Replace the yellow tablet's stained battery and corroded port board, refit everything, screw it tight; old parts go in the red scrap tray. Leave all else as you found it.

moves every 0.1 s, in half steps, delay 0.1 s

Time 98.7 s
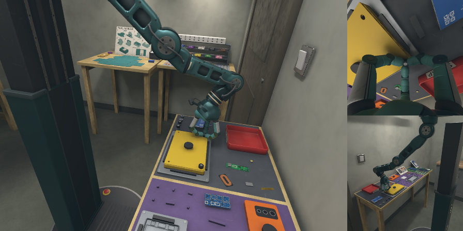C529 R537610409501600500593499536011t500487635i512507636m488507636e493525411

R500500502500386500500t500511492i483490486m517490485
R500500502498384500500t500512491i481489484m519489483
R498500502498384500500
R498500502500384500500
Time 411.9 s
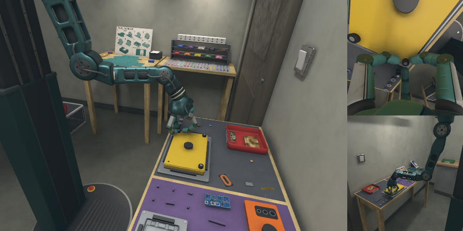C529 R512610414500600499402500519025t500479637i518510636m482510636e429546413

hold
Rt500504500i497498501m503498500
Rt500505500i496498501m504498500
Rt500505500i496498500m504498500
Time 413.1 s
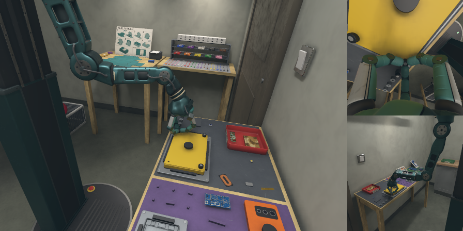C529 R511610414500600499402500519010t500487636i512507636m488507636e428546413

R500500500500548500500
R498500500500582500500
R498500500500600500500t500509493i485491488
R500500500500606500500t500511492i483490486m517491486
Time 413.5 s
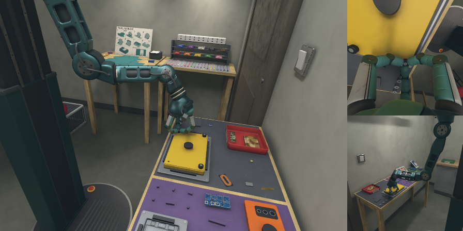C529 R511610414500600500417500555010t500487636i512507636m488507636e433544415

R500500500500608500500t500512491i481489484m518490484
R500500500500606500500t500513490i480489483m519489482
R500500502500606500500
R500498502500606500500
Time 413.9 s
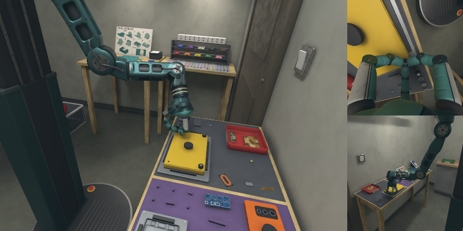C529 R511610414500600501478499598010t500487636i512507636m488507636e446539419

R500498502500606500500
R500500500500606500500
R500500500500606500500
R500498500500606502500
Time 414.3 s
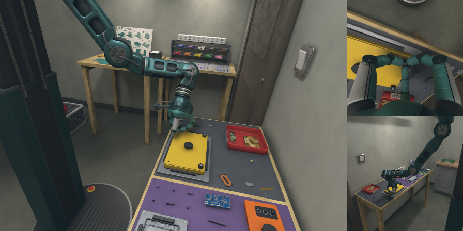C529 R511610414501600500560499580010t500487636i512507636m488507636e459531419

R502498500500606502500
R502498500500606500500
R500498500500606498500t500511491i482490484m518490484
R500498500500606500500t500513490i480489483m519489482
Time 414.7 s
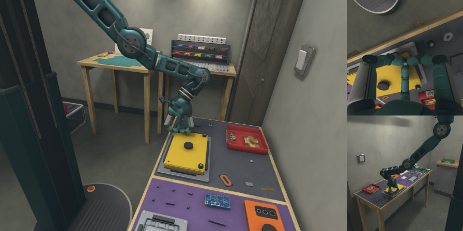C529 R511610414501600500599499516010t500487636i512507636m488507636e468524415

R500500500500606500500t500509493i485491488m515492487
R500500498500606500500t500510493i484491487m516491486
R500500498500606500500t500511492i482490485m518490484
R500500498500608500500t500513490i480489482m520489482
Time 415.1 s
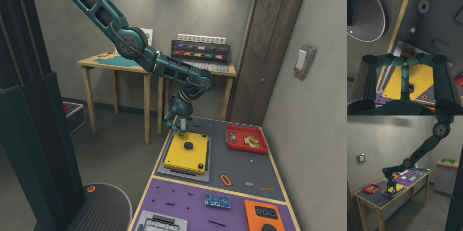C529 R511610414500600500588499452010t500487636i512507636m488507636e465528409

R500500498500608500500
R498500500502598500500
R498502500502560500500m519489482
R498502500500522500500
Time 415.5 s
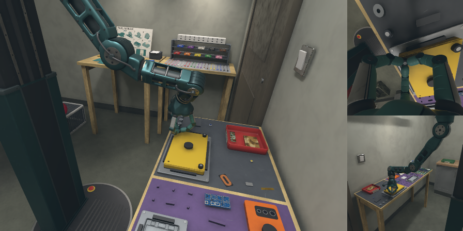C529 R511609414500600500536500407010t500487636i512507636m488507636e454535406

hold
hold
R500504500500496500500t500510493i486492488m514492488
R500504500500486500500t500503498i495497497m505497497
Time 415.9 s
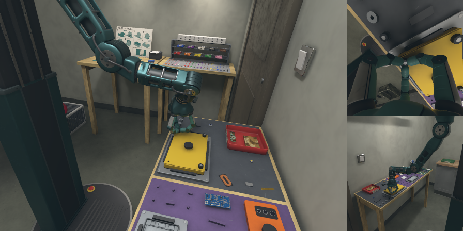C529 R511609414500600500533500406010t500487636i512507636m488507636e454535406

R500504500500468500500t500499500i501500500m499500500
R500504500500448500500t500498500m499501500
R500504500500422500500t500497500i502501500m498501500
R500504500498402500500t500497500i503501500m497502500
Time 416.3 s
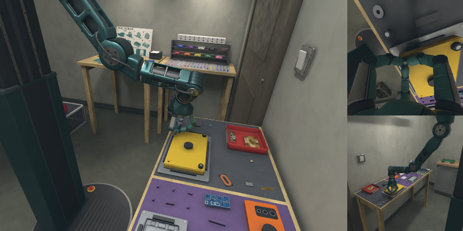C529 R511610414500600500564500423013t500485636i513507636m487507636e460531407

R500500500498392500500t500494500i506503500m495503500
R500498500500392500500
R500498500500394500500
R500498502500394500500
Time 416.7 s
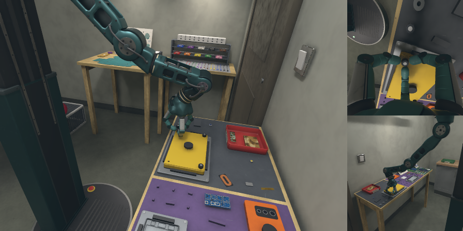C529 R511610414501600500598500480024t500479636i518510636m483510636e469524412

R500498502500392500500
R498500502500392500500
R498500500498392500500i499500500
R498500500498394500500
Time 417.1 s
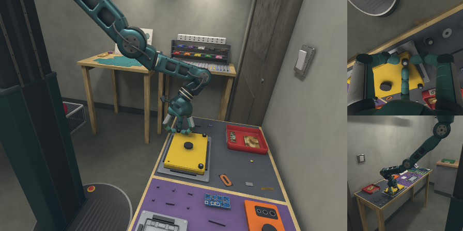C529 R511610414500600501584499554026t500479636i519511636m482510636e464528418

R498500500498394500500
R498500500500392500500
R500500500500392500500
R498500500500394500500
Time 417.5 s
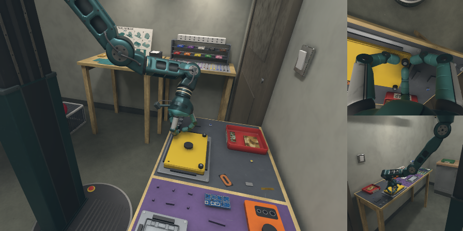C529 R511610414500600501522499597025t500479636i518510636m482510636e451537420

R498500500500394500500
R498498498500400498500
R500486498500436498500
R500474500500474498500
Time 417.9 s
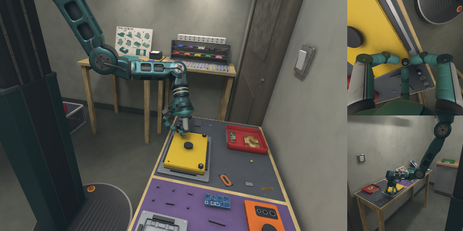C529 R511609414500600500450500587025t500479636i518510636m482510636e438543417

R500468508500484500500
R499474516500478500500
R501484522500470500500
R499494525500466500500
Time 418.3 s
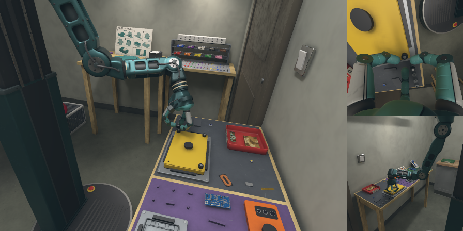C529 R511603417500600500437500578025t500479636i518510636m482510636e436543417

R499498527500464500500
R501500526500464500500
R501500526500462500500
R501502524500462500500
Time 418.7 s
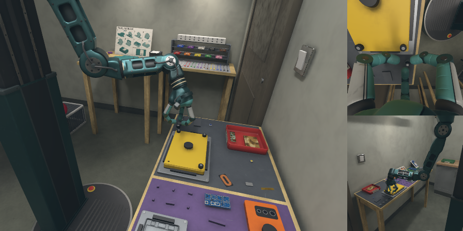C529 R512603423500600499419500558025t500479636i518510636m482510636e433544418

R501500524500464500500
R501500526502464500500
R499502527502464500500
R499510525500466500500
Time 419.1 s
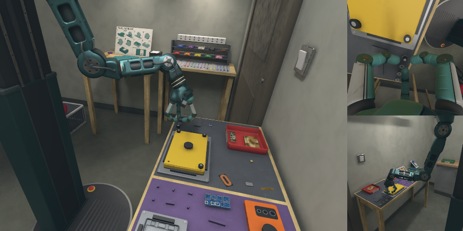C529 R512603427500600500407500538025t500479636i518510636m482510636e431545418

R500534518500474500500
R500556512500482500500
R499554506500490500500
R500538502
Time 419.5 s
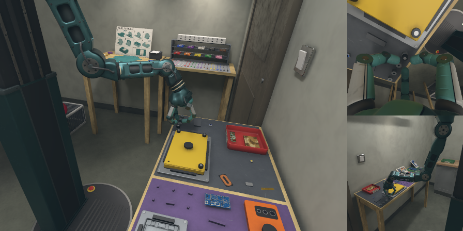C529 R512611431500600499402500521025t500479636i518510636m482510636e431545418

R500520500502500500500
hold
hold
Rt500502500i498499500m502499500
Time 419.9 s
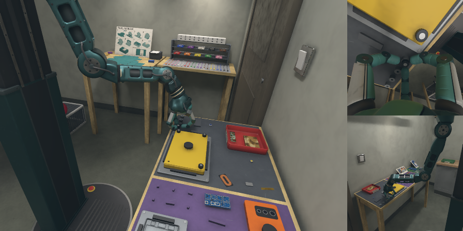C529 R512615431500600500402500520025t500479636i518510636m482510636e432545418

Rt500505500i496498500m504498500
hold
Rt500504500i496498500m504498500
Rt500503500i496498500m504498500
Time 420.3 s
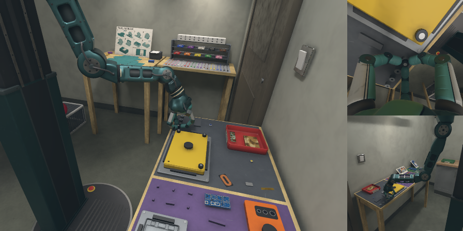C529 R512615431500600500402500520016t500484636i514508636m486508636e432545418

Rt500503500i496498500m504498500
Rt500499501i499500500m501500500
Rt500501499i496498497m504498497
Rt500504496i493496494m507496494
Rt500507495i490494492m510494492
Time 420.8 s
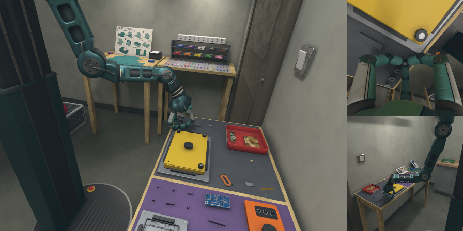C529 R512615431500600500402500521013t500485636i512507636m488507636e432545418

R500498500i491495494
R500490500m509495494
R500476498t500505497
R498452490500502500500
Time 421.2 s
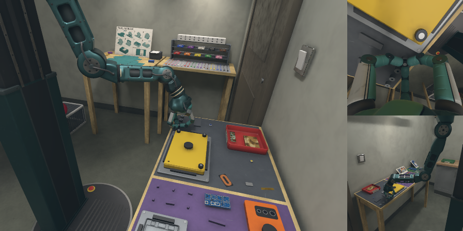C529 R512612431500600500402500520011t500486635i512507635m488507635e431545418

R495436476500506500500
R493448444500512500500
R486472413500518502500
R484490393500520502500
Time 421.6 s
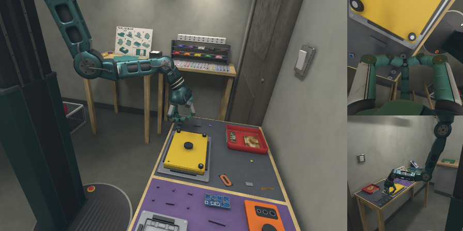C529 R510602420500600500404500528011t500486635i512507636m488507635e428546415

R484498391498522500500
R484500391498522500500
R482500393498522500500
R484500391500522500500
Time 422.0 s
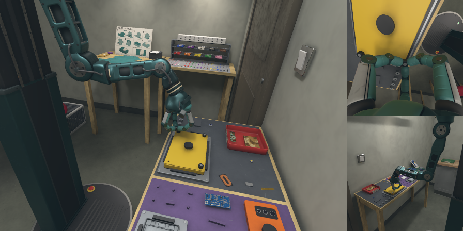C529 R507602400500600500409500541011t500486635i512507636m488507635e425546411

R484500391500524500500
R484500391498522500500
R485504399498520500500
R489514427498516500500
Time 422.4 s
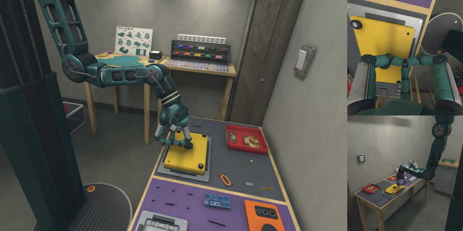C529 R503602378500600501417499555011t500486635i512507636m488507635e426546406

R494524460498510500500
R497520486
R499508496
hold
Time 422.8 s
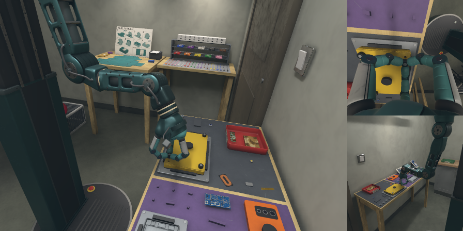C529 R502606370500600500420499560011t500486635i512507636m488507635e427546405

hold
R498510502
R498520502
R498522502
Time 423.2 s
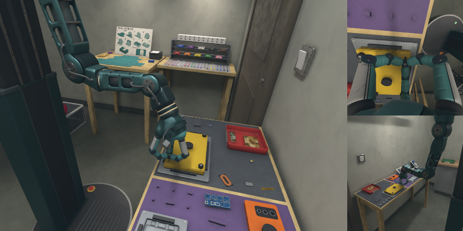C529 R502607370499600500420500560011t500486635i512507636m488507635e427546405

R500516500
R500508500
hold
hold
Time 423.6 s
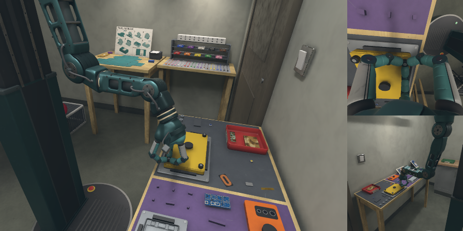C529 R502610370500600500420500560011t500486635i512507635m488507635e427546405

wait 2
R500502500500522500500
R500502500500550500500
R500502500500580500500
R500502500500600500500
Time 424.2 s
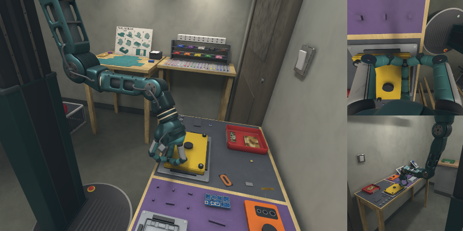C529 R502610370500600500436500577011t500486635i512507635m488507635e430545405

R500502500500610500500
R500502500498612500500
R500502500498612500500
R500502500500612500500
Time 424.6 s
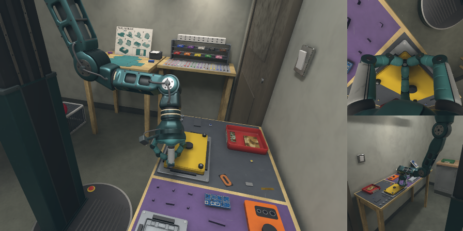C529 R502610370500600500509500600011t500486635i512507635m488507635e442541404

R500502500502614500500
R500502500502614502500
R500502500500612502500
R500502500500612502500
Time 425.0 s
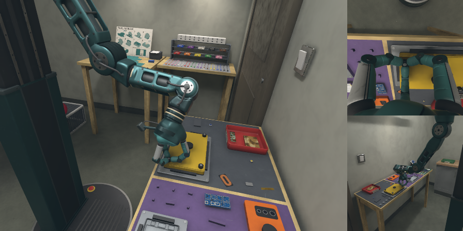C529 R502610370500600500579500562011t500486635i512507635m488507635e457532398

R500500500500612500500
R500500500502612500500
R500502500502612500500
R498502500500612500500
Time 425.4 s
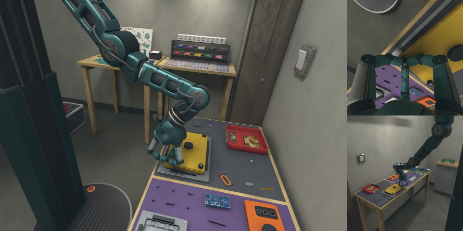C529 R502610370500600500597500476011t500486635i512507635m488507635e464524389

R498500500500612500500
R498502500500612500500
R500502500500612500500
R500502500500612498500
